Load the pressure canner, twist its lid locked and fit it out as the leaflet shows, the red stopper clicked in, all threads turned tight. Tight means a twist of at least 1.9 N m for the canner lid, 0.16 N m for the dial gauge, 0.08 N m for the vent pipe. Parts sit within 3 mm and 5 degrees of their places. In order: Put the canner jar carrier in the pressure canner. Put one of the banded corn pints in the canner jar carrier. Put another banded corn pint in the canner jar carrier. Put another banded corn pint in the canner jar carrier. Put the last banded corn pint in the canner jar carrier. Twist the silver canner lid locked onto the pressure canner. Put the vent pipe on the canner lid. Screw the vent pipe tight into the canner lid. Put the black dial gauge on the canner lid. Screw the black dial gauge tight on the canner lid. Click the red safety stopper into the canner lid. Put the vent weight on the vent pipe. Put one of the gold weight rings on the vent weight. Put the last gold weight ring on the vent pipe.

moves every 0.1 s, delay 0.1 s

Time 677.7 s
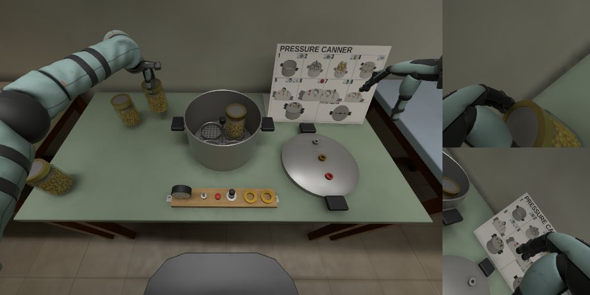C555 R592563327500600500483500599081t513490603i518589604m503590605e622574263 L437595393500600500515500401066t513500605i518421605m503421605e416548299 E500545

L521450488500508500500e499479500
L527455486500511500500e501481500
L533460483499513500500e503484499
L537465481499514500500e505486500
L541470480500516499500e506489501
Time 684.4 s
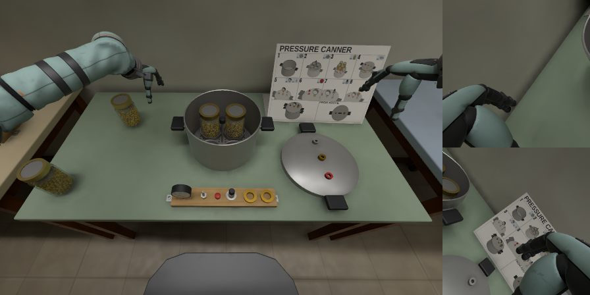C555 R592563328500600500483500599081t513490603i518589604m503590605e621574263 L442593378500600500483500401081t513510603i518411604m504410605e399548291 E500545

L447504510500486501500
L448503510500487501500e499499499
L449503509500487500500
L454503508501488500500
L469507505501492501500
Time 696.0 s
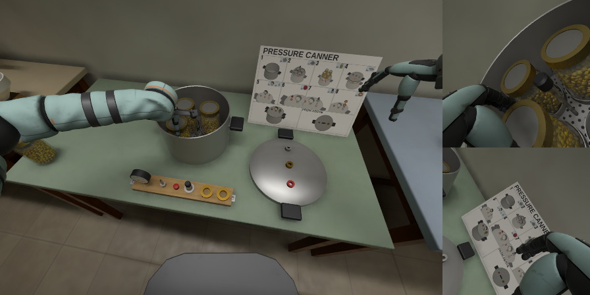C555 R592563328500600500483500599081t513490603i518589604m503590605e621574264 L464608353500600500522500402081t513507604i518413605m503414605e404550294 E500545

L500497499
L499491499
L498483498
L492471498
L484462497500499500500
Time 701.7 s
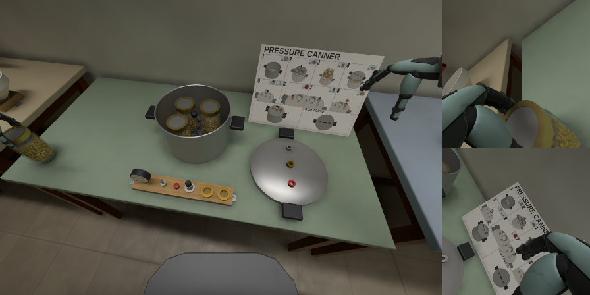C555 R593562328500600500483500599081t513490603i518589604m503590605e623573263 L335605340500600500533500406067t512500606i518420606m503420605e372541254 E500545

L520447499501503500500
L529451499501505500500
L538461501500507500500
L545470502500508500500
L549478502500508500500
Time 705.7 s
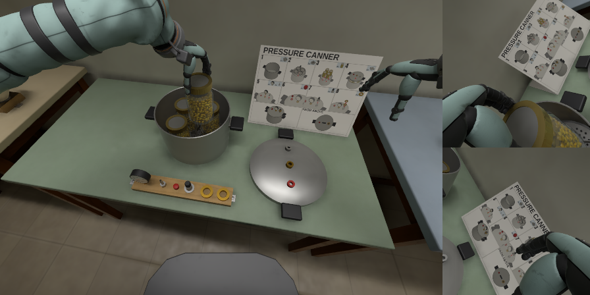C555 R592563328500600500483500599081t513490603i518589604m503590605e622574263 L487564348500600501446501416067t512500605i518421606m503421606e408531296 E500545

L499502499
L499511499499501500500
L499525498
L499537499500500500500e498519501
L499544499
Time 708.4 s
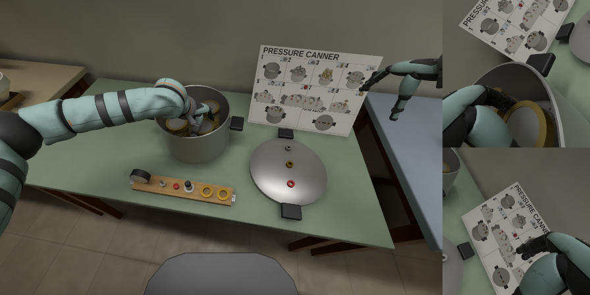C555 R592563328500600500483500599081t513490603i518589604m503590605e621574263 L488607349500600500445500416080t512506604i518413605m503414607e408555296 E500545

hold
L499493499
L499486499
L499476499
L500468498
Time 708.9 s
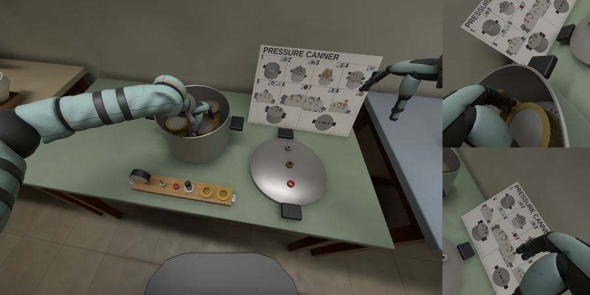C555 R592563328500600500483500599081t513490603i518589604m503590605e621574263 L488604349500600500445500416081t512510603i518411604m503411606e408554296 E500545

L500463499
L499464499
L499473499
L499483499
L499491499
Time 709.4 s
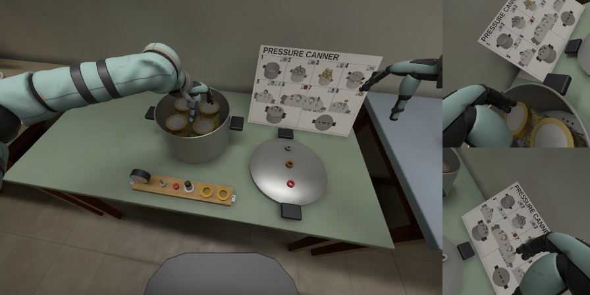C555 R592563328500600500483500599081t513490603i518589604m503590605e621574263 L488588349500600500445500416081t512510603i518411604m503411606e407544297 E500545

hold
hold
hold
R498499500500498500500t500504501i500496501m500495500 L495495498500499500500
R496501503500496500500t500513503i500492502 L488491496500498500500
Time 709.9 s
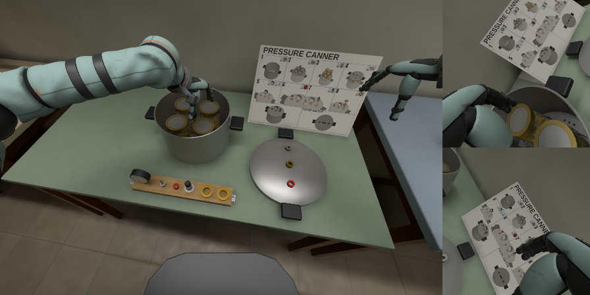C555 R592563328500600500483500599081t513490603i518589604m503590605e621574263 L487586349500600500446500416081t512510603i518411604m503411606e407543297 E500545

R493509508500491500500t500501500i500499500m500498500 L475487492500497500500
R490518512500486500500t500501500i500499500m500499500 L462485489500495500500
R488523515501484500500t500497499i500501500m500499500e471528515 L455485487500493500500
R487525516501483499500e467528516 L452484486500493500500
R487526516500483499500e467523515 L452484485499493500500
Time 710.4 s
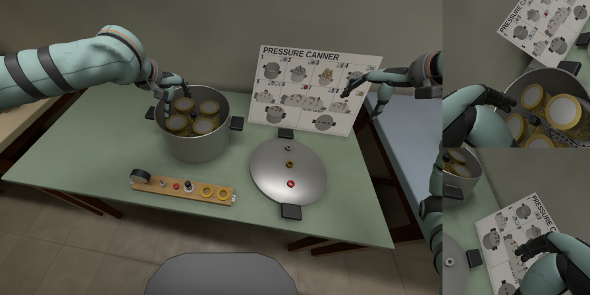C555 R588572334499600500461499592078t513494604i518585605m503585605e613583268 L470579344500600500453500411081t512510603i518411604m503411606e395538288 E500545

R488526516500483500500 L452484486499493500500
R488526516500483500500 L452483486500492500500
R488526516501483500500 L452484485500492501500
R489526516501483499500e471509513 L452483486499493501500
R489526516500483499500e472505514 L452483486499493500500
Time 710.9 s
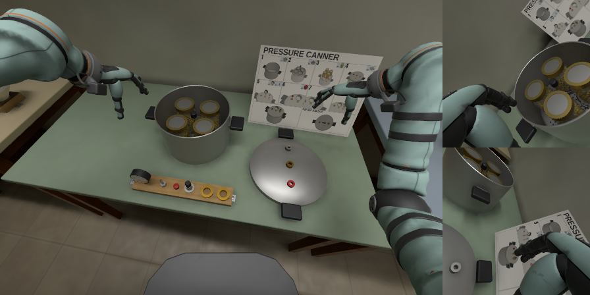C555 R582588344499600500433499574078t513494604i518585606m503585605e598592275 L443570337500600501466501406081t512510603i518411604m503411606e379530268 E500545

R488525516500483500500 L452484486500493500500
R488525516501483500500 L453484486500493500500
R489526516501483499500 L456484487499493500500
R490526516501483499500 L460486488499494501500
R490526517501483500500 L472494491500496501500
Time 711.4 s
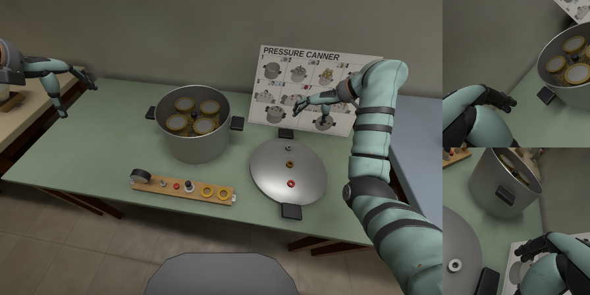C555 R575603354500600500412500548078t513494604i518584606m503585605e585593282 L418562330501600500479500402081t512510603i518411604m503411606e372522246 E500545

R489525516501483500500 L486502495500497500500
R490524515501483500500 L495503498
R491523514501485500500
R494519509501491499500
R498513503501496499500
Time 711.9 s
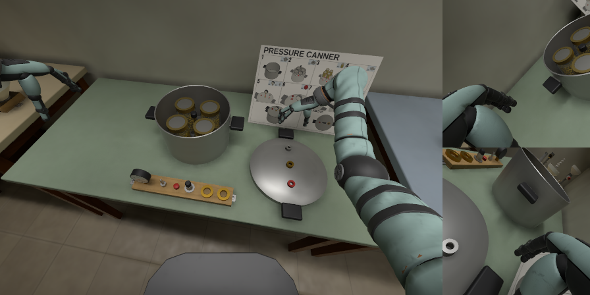C555 R570618363499600500402499519078t513494604i518584606m503585605e579584291 L411563328501600500483500402081t512510603i518411604m503411606e372520240 E500545

R500506499501498500500
hold
hold
hold
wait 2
R502498498 L502499499
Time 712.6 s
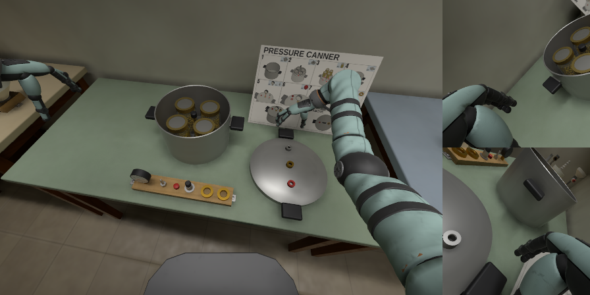C555 R569621364500600500401500516078t513494604i518584606m503585605e579582292 L412563328501600500483500402081t512510603i518411604m503411606e372520240 E500545

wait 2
L501498499
hold
R500499498
R499503499
R499510499499500499500
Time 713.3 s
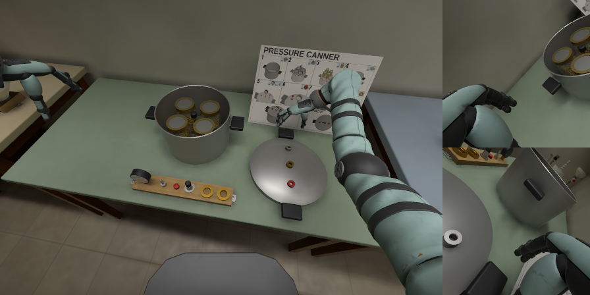C555 R570622364500600500401500516078t513494604i518584606m503585605e579582292 L412563328501600500483500402081t512510603i518411604m503411606e372520240 E500545

R499518499
R500524499500500500500
R500520499
R500513498t500504500i500499500m500497500
R500505498t500509500i500493500m500492500
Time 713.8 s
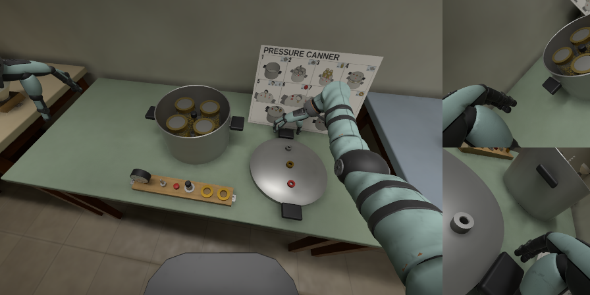C555 R569632364500600499401500516078t513494604i518584606m503585605e578581293 L412563328501600500483500402081t512510603i518411604m503411606e372520240 E500545

Rt500513500i500490499m500488500
Rt500512500i500490499m500488500
Rt500511500i500491499m500488500
Rt500499500i500499500m500501500
Rt500514499i500492500m500497499
R501498498500501500500t501529496i500484499m500492498 L501498499t500498501i500502501m500502500
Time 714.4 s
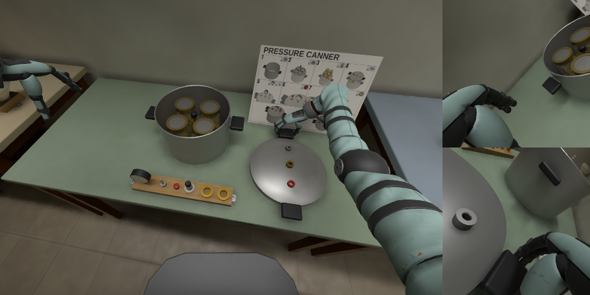C555 R569633364500600499401500516057t513504604i518573605m503573606e578581293 L412563328501600500483500402081t512510603i518411604m503411606e372520240 E500545

R503498497500503500500t503542490i499475497m500486498 L506498498t500496501m500501500
R505498497500506500500t504542489i499473496m500485498 L514499497500499501500t500483504i499510503m500506501
R510497496500511500500t504542488i499472495m500483497 L528505496500498501500t500498501i500503501m500503500
R515497495500515500500t505541488i499471495 L542512494500497500500t500487502i500507502m500503500
R520497494500518500500t507541488 L549515493500497500500t500505499i500497499m500499499
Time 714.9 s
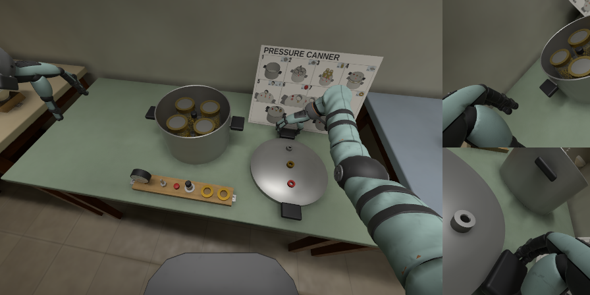C555 R572633363500600499403501526054t510507604i518573605m504574605e580585290 L419564328500600500484500401072t512501606i518418606m503415606e372521243 E500545

R524497493501519500500 L551516493500497500500t500496501i500501501m500502500e508510538
R529497490501520500500t511542488e508518482 L551517493500496499500t501484501i499509501m500507500
R532497487500520500500 L551517492501496499500t500503499i500497499m500500499
R532497485500520500500t514543487i498474494 L551517492500496499500t500509498m500498500
R532497484500520500500t515542488i498474495 L550517493500496500500
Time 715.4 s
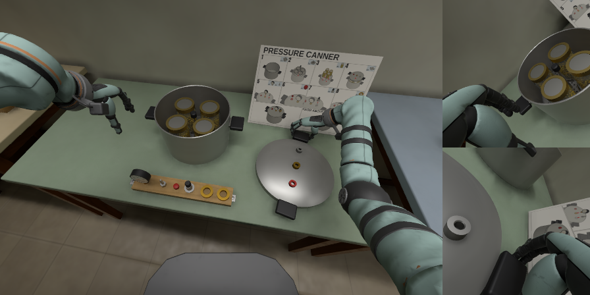C555 R585633359500600500418500557054t506507604i519571606m505574605e584596279 L446574324500600500491500400058t513492607i517423607m503419606e378527264 E500545

R531497483500520500500 L550517493500496500500
R529497481500520500500t516540489i497476496m498483497 L551517493500497499500
R527497480500521500500t517539489i497477496m498484497 L550517492500497499500
R526497479500521500500t518538490i497478496 L549517492500496499500
R524497477500521500500t519538490m498485497e500513478 L550517493500496500500
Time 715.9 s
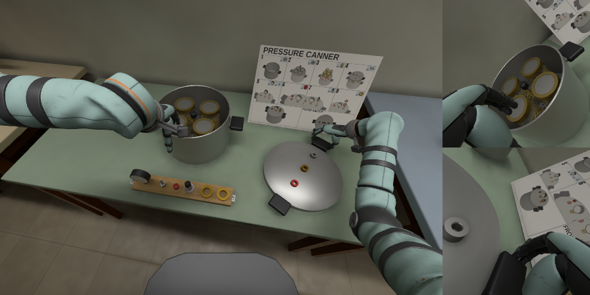C555 R602633349499600500443500582054t506506604i519571606m505574605e590604266 L474584321500600500498500400078t512505605i518415606m503415606e398534290 E500545

R523497476500521500500t520538490e498513479 L550517493500496500500
R521497476500521499500 L549517492501497499500
R520497476500522499500 L549517492501497499500
R517497474500522500500t521539489i496479496m497485497 L549517493500496499500
R516497474500521500500 L549517493500496499500
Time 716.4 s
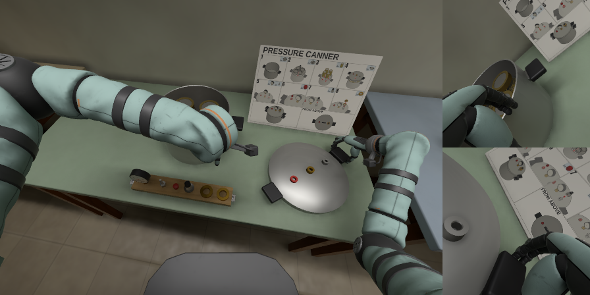C555 R615633336500600500475500597054t507506604i520571605m505574605e590611253 L502595317499600500505500400078t512506605i518415606m503415606e430537304 E500545

R513498476500515500500t520544486i497475495m498484497 L549516492500497499500
R510498479500508500500t520545485 L549517493500497499500e552518496
R504498488500502500500 L548518493500497499500e550521491
R500499496500499500500t515545485m499485497 L546520493500497499500e548522487
R499499499500499500500t513544486 L538527495501497499500
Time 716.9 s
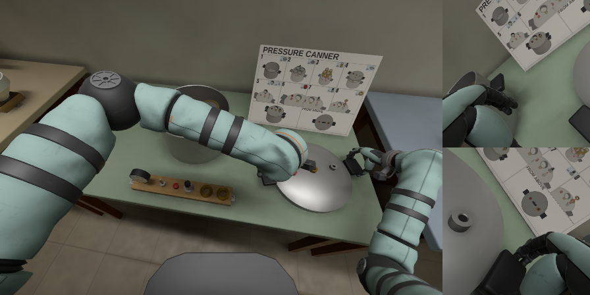C555 R621633324500600500492500600054t515506605i518571605m503573605e589614243 L530605314499600499512500401078t512506605i518415606m503415606e461544303 E500545

L527534496500498498500
Rt510543487m500487498 L514529498500499498500
L504519499
Rt508542488i498475496 L500509500
hold
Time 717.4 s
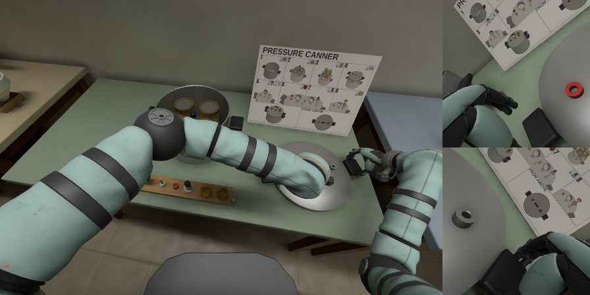C555 R621633324500600500490500599054t518506605i518571605m503572605e590614244 L543620312500600500516500401078t512506605i518415606m503415606e475556297 E500545

hold
hold
Rt507543487i499474495
hold
Rt506543487 L497498499
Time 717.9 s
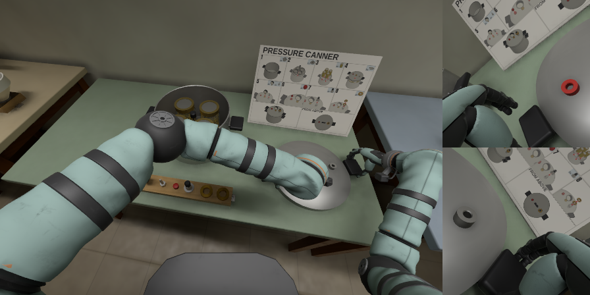C555 R621633324500600500490500599054t518506605i517572605m502572605e590614244 L543621312500600500516500401078t512506605i518415606m503415606e475557297 E500545

hold
Rt505543487i500474495
hold
Rt504542487
R499498500t504541489i500475496m501487498 L499499500
Rt503540489 L498500504500502500500
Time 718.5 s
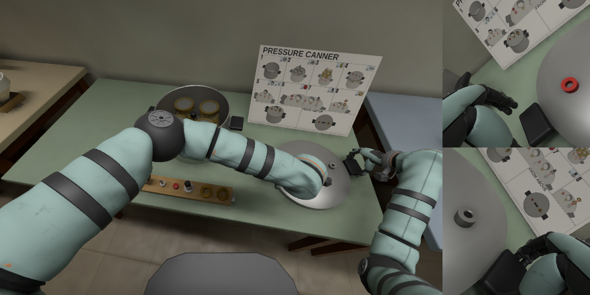C555 R621633324500600500490500600054t517506605i517572605m502572605e590614244 L543621312500600500516500401078t512506605i518415606m503415606e474557297 E500545

L497501509500504500500
Rt502539490i499476496m501488498 L496506514500506500500
L496511517500507500500
L497518512
L498523504
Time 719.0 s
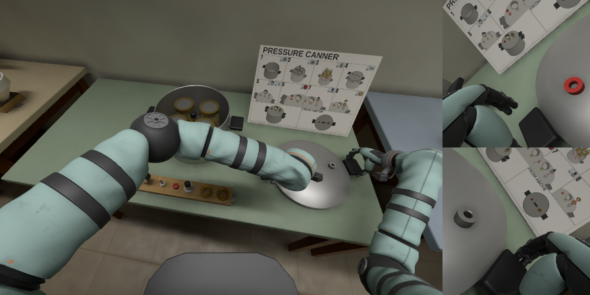C555 R621633325500600500491500600054t516506605i517572605m503572605e590614244 L542625318500600500507500400078t512506605i518415606m503415606e471559298 E500545

L499519499
Rt501539490m501487498 L499511498t500498500i500502500m500502500
L499505499501501499500t500492500i500508500m500507500
Rt500540489i499475495 Lt500489500i500511500m500511500
Lt500490500i500510500m500511500
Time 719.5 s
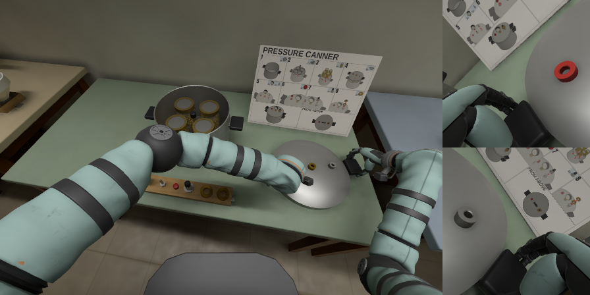C555 R621633324500600500491500600054t516506605i517572605m503572605e590614244 L541634320500600500506500400072t513503605i518418606m503417606e471565296 E500545

Lt500491500i500501500m500511500
Rt501541488i500474495m501486497 Lt500501500m500500499
Lt500488500i500507500m500502499
Rt501540489 Lt501475497i500516499m500507499
Lt502466493i500522497m500511498
R498496500 L498496499i499521498m500512499
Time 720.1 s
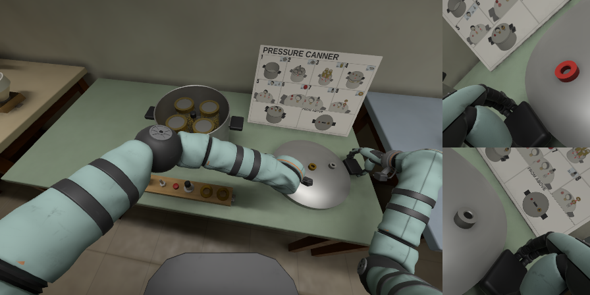C555 R621633324500600500492500600054t515506605i517572605m503572605e590614244 L541634320500600500506500400055t513493605i518426606m503425605e471565296 E500545

R495492501t500539490i500475496m501487498 L495492500t503466492i499523497m500514498
R490484502e497499508 L490484503500500500500
R485474504 L484474505
R480465506 L480468506
R477462507t499539489m501486497 L477462507
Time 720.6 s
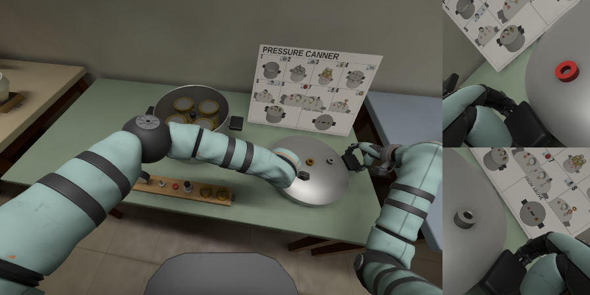C555 R616626326500600500492500600054t515506605i518572605m503573606e588614245 L536627321500600500505500400054t513493605i518426606m503426605e466561299 E500545

R477462507 L477460507
R477462507e498492522 L477461508e477474509
R477462508t499541488i500473495m501485497e497491524 L476462508e477474507
R476462508e499489524 L476461508e477475505
R476461507e500487524 L476461508e477476503
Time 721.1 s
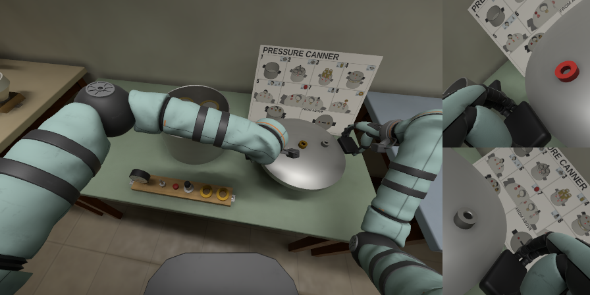C555 R604607331500600500492500600054t514506605i518572605m503573605e588610255 L524607326501600500505500400054t513493605i517426606m503426605e453548304 E500545

R476461507e501486525 L476461508e476477502
R475464509e503484524 L474464507e476479500
R472468512500497500500e512481520 L472468507500498500500e475481499
R468473515500496500500e509482519 L469473507500496500500
R465481517500494501500t499540489i499474495e495486522 L467480505500495501500
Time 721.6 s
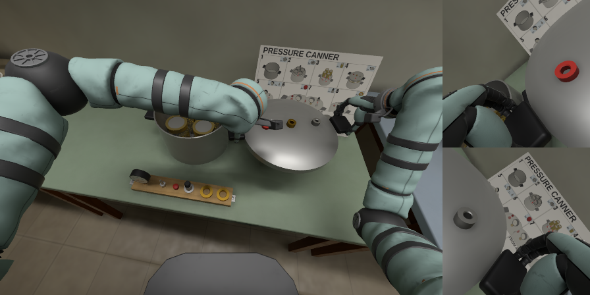C555 R590590337501600500490500600054t514507605i518572605m503573605e591602267 L510590331501600500507500400054t513493605i517426606m503426605e439536305 E500545

R463487520500493501500 L465487504500494501500
R462493522500492501500 L464493503500493500500
R461496523501491500500 L465496503500492500500t501466492m501513498
R461497522501491500500 L466497502500492500500
R461497522500491501500e476492517 L466497502500492500500
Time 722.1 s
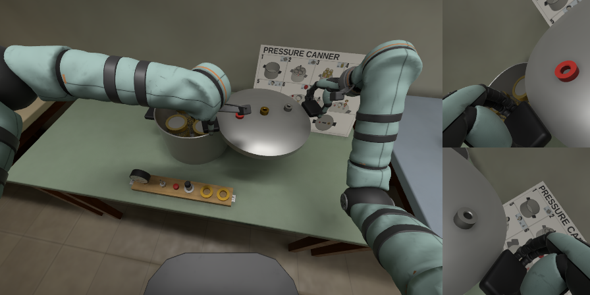C555 R570586350500600499478501598054t514507605i518572605m503573605e584596278 L492586333501600500520499402054t513493605i518426606m503426605e424531302 E500545

R460498522501491501500 L466498502500492501500
R459498523501491500500 L466498502501492501500
R460498523501491500500 L468498502501492500500
R460498522501492500500 L468498502500492500500
R460498522501492501500 L469497502500492501500
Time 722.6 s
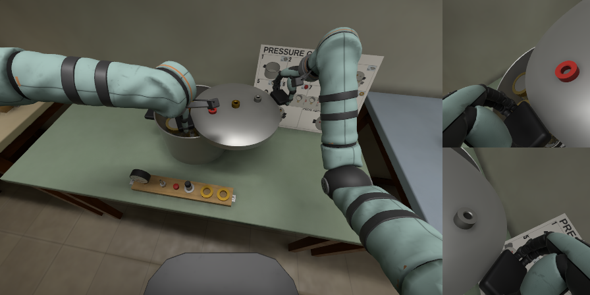C555 R549587364500600499464501593054t514507605i518572605m503573605e573590287 L474587335501600500534500406054t513493605i518426606m504426605e411529296 E500545

R460498522501491501500t498540489 L469497503500492501500
R460498521501491500500 L469497503500492500500
R459498521501491500500 L470498502500492500500
R458498521501491500500 L470498502501493501500
R461498520501492501500e482466515 L472497503501493501500
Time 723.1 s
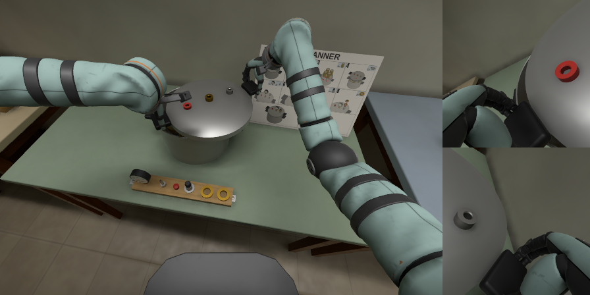C555 R526587377500600499450501587054t514507605i518572605m503573605e562578296 L457588338501600500548499412054t513493605i518426606m504426605e400529290 E500545

R465497518501492501500e481463513 L475497502500493500500
R473497514501493501500 L481497501500495500500
R482497508 L487496501500497501500
R491497503501497500500 L494496500500498501500
L499496498
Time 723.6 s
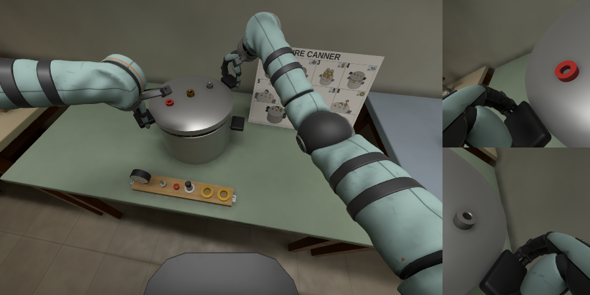C555 R511588385500600499442501581054t514507605i518572605m503573605e552562301 L446588340500600499557499418054t513493605i518426606m504426605e394529285 E500545

L501496498501500500500
R502497497
hold
L501497497
R502498496t497540489m502486497 L502498497
R503501495 L503501497
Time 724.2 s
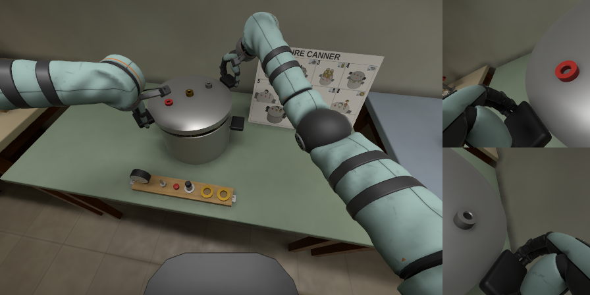C555 R511588386500600499441501581054t514507605i518572605m503573605e551561301 L445588339501600500557500418054t513493605i518426606m504426605e394529284 E500545

R504504495 L503504496
R503505495501499501500 L503506496
R502506496 L502507497
R502507496 L501506498
R501507496 L501506498
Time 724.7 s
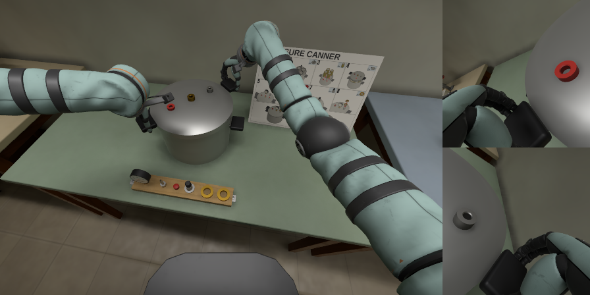C555 R511592385499600500442500581054t513507605i518572605m504573605e552565300 L446592339500600500557500418054t513493605i518426606m504426605e394531285 E500545

R501505497 L501505498
R501502497 L501502498
L501500498
hold
Rt498541488i499472495m501484497
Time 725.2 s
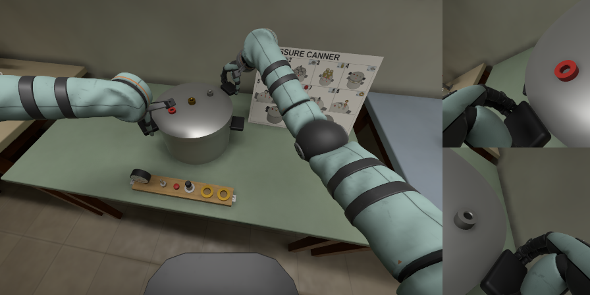C555 R511595385499600500442499581054t513507604i518573605m504573605e552566300 L446596339500600501557500418054t513493605i518426605m504426605e394533286 E500545

hold
hold
R503500495500501500500 L499500501500502501500
R506500492500503500500 L497500504500505501500
R508500487500507500500 L494499508500509500500
R510500483500511500500e514522492 L492500513500512500500
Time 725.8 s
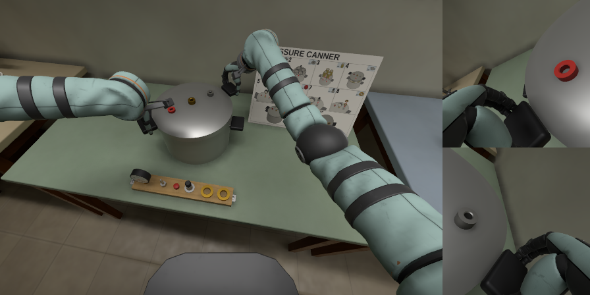C555 R512595384499600500446499584054t513507604i517573605m504573605e553569300 L445596341500600500553501415054t513493605i517426605m504426605e394533286 E500545

R511500480500513500500e518521492 L492500515500514500500
R510500478499514500500e514520491 L492500516500515500500
R509500478499514500500e508519490 L492499518501516500500
R508500477500513500500e509516490 L493499518501516500500
R506500477500513500500e510513492 L495499518501515500500
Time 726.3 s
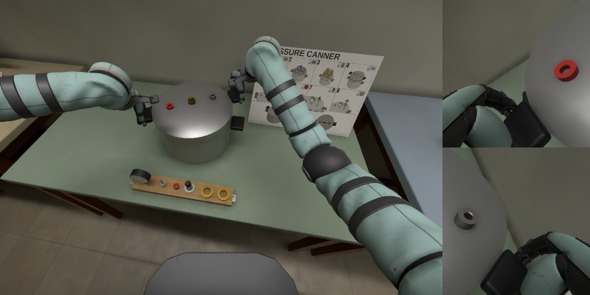C555 R517595373500600501471499596054t512507604i517573605m504573605e560581295 L440595351500600501528500404054t513493605i517426605m504426605e389536282 E500545

R505500477499514500500e505512492 L496499518500515500500
R504500476499514500500e499513491 L497499518500515500500
R502500476499514500500e500512492 L498499519501515500500
R501500477500513500500e503508495 L499499518501514500500
R501500479500511500500e503505496 L500499516500513500500
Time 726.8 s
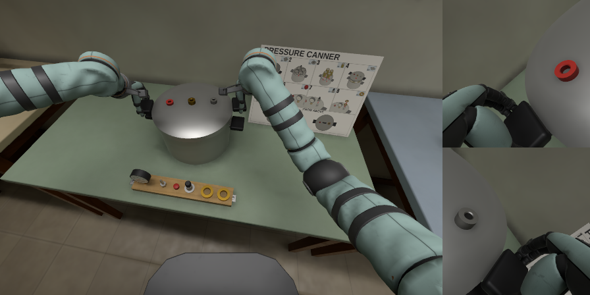C555 R518595362499600501499499600054t512508604i517574605m504574605e562588290 L438596362500600500500500400054t513493605i518427605m504426605e389538282 E500545

R500500483499509500500e501503497 L500500513500511500500
R499501486499507500500t499539488i500470494m501481496e500503498 L501500509501509500500
R499501487499506500500e500503498 L501500508501507500500
R499501488499505500500e500502498 L501500508501506500500
R499501490500503500500e502501499 L501501505500505500500
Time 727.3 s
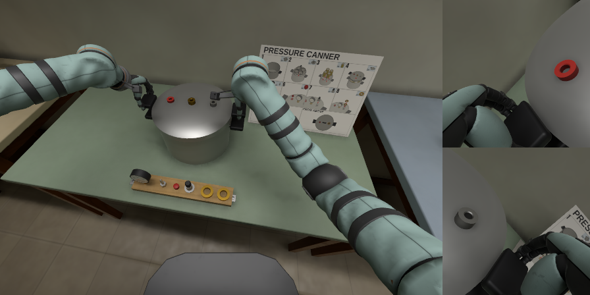C555 R518595355499600501516499599054t512509604i518575605m504575605e562590289 L439596369501600501482501402054t513493605i518427605m504427605e391541285 E500545

R499501492500502500500e504500500 L501501503500503500500
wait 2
Lm500510499
hold
R500503497t499529493i499475497m500484498 L500503500t500473496i500515499m500508499
R500502497t499510499i500492500m500495500 L500502500500501500500t500491500i500505500m500503500
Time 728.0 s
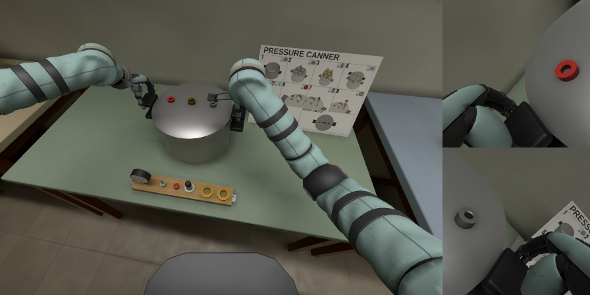C555 R517595354499600501520499598054t512510604i518575605m504576605e562590289 L439596370501600501479501402054t514495605i517428605m504428605e393541286 E500545

R500501497t500499500i500501500m500501500 L500501499t500501500i500499500m500499500
R500501497499499500500t500498500i500501500 L500501499t500501500i500499500m500498500
Rt500498500i500501500m500501500 Lt500501500i500498500m500498500
Rt500497500i500501500m500501500 L500499499t500501500i500498500m500497500
Rt500494499i500504500m500504500 Lt499505500i500494500m500494500
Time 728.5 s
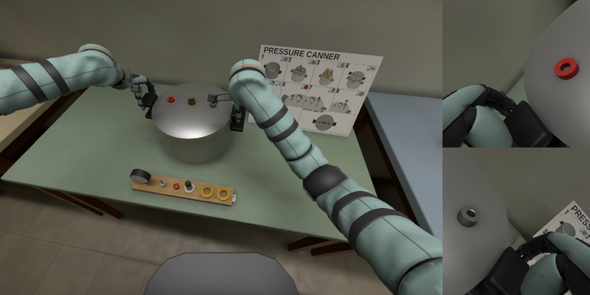C555 R517596353500600501519500598059t512508604i518579605m504580605e562590288 L439597370501600500478500402059t514498604i518426605m503426605e393542286 E500545

Rt500487500i500509500m500511500 Lt499510499i500489500m500490500
R501497499t500487500i500510499m500511500 L501497498m500491500
R501492499i500505499m500507500 L501491498t499505500i500495500
R501485499t500497500i500499500m500501500e502490507 L499483496t500501501m500498500
R501474499i500496501m500497500e502483512 L491475484500499501500t500499501
